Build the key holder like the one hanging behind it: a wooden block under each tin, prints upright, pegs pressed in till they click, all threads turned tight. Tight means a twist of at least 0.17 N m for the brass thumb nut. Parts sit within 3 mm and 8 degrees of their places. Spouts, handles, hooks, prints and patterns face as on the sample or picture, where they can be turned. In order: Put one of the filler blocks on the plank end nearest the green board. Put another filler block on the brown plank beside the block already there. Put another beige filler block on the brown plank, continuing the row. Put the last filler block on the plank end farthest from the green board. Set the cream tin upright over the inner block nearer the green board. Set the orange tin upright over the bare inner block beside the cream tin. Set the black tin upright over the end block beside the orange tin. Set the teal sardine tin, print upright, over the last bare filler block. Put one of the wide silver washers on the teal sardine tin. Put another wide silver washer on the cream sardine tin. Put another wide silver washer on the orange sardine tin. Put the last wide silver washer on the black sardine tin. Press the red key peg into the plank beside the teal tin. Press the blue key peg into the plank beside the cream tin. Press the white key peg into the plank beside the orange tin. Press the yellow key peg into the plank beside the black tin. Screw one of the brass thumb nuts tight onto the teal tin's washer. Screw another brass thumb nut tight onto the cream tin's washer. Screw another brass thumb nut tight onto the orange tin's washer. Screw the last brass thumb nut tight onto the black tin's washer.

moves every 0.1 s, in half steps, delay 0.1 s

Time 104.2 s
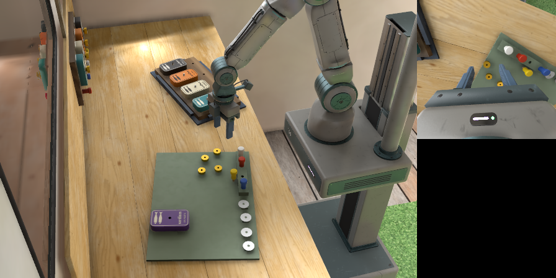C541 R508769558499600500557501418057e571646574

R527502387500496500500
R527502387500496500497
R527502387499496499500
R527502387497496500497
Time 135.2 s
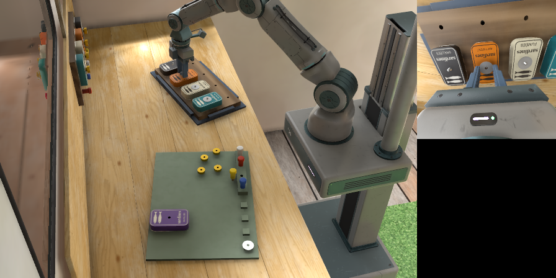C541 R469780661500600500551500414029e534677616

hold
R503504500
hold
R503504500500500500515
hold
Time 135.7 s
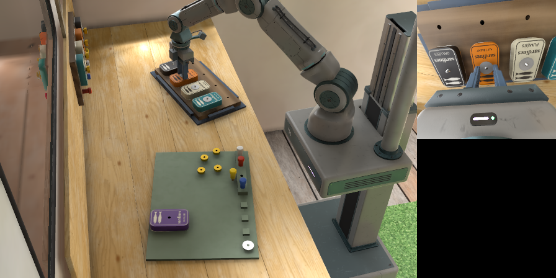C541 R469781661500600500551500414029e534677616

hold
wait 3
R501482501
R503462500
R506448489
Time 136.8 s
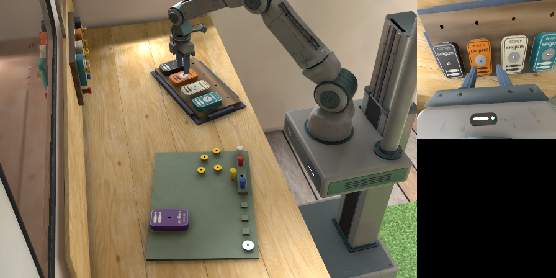C541 R472770653500600500551500414044e541667608

R531496388
R531500388
R531502388
R532502390
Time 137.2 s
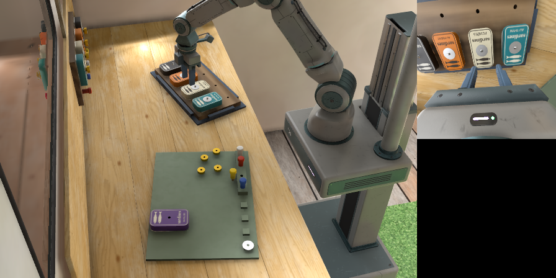C541 R478769630500600500551500414044e547659597

R532502390
R531500388
R531500388
R530502390
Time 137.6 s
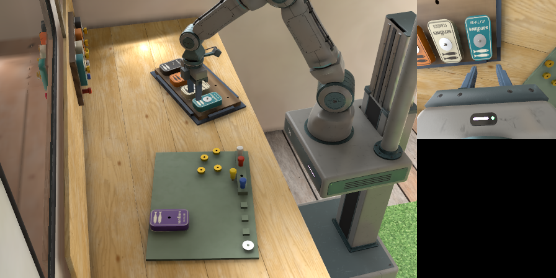C541 R484769607500600500551500414044e554653587

R531502388
R531502388
R532500390
R531500391
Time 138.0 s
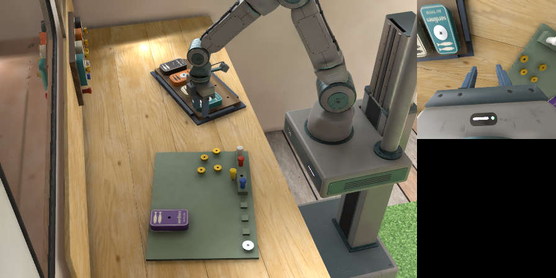C541 R490769584500600500551500414044e559650578

R531502388
R531502388
R531502388
R530500390
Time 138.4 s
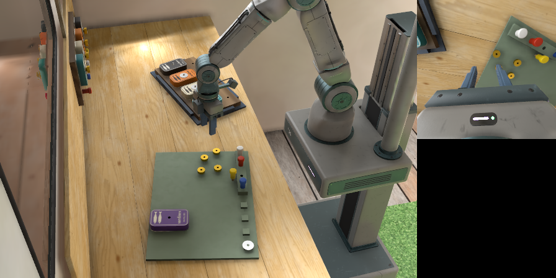C541 R496769562500600500551500414044e563649571

R530500390
R530500390
R531502388
R531502388
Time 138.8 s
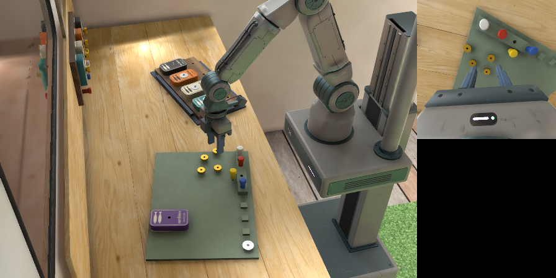C541 R502769539500600500551500414044e564649564

R532502390
R532500390
R530500390
R530502390
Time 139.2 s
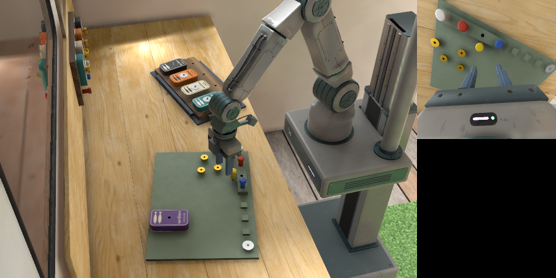C541 R508769516500600500551500414044e564651555

R531502388e485528436
R531500388
R531500388
R529502392
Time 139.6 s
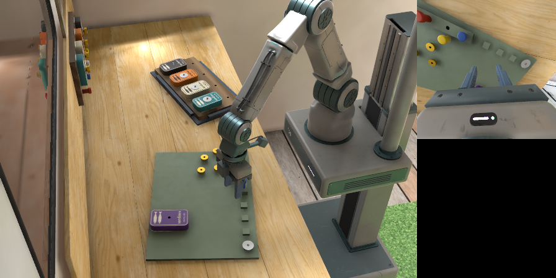C541 R514769493500600500551500414044e564655544

R529504392
R529510398
R524520411
R519530440
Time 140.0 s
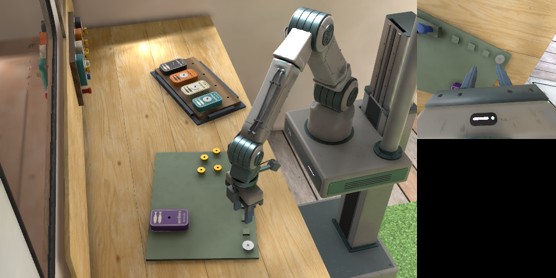C541 R520770471500600500551500414044e563662532

R510532467
R506522489
R503508497
hold
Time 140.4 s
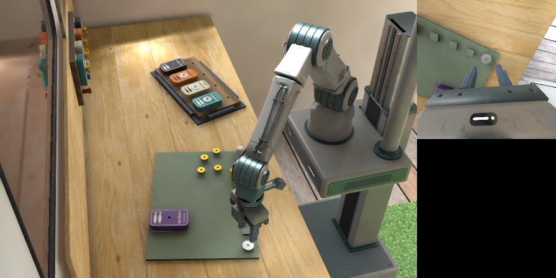C541 R522775465500600500551500414044e562665528

hold
R501502501501500501500
hold
hold
hold
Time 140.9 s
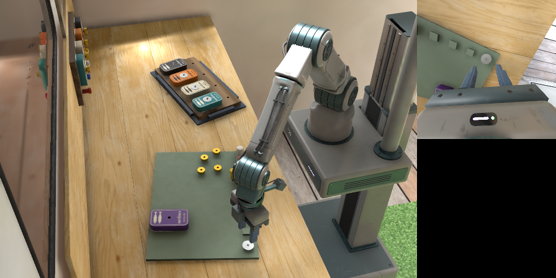C541 R521775465500600500551500414044e562665527

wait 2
R506516503500486500500
R508532506500474500500
R505548506500478500500
R503552503
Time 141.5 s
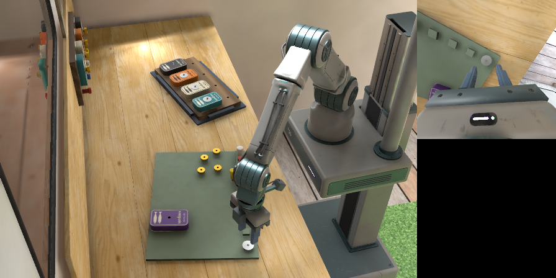C541 R522779465500600500560500420044e560667527

R503546500
R503534500
R501524501
R501518501
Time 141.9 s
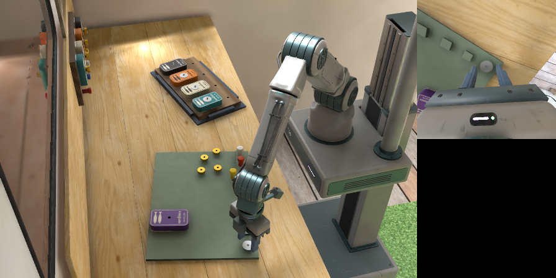C541 R522788465500600500561500421044e558670524

hold
hold
R504502502500500500484
hold
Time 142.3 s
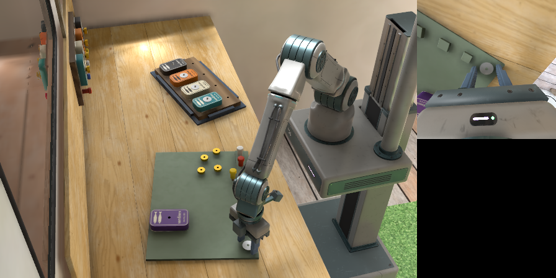C541 R522789465500600500561500421041e558671523

hold
R501502501
R501502501500500500497
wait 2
R503478500499500501496
R503452503499500501509
R499420517
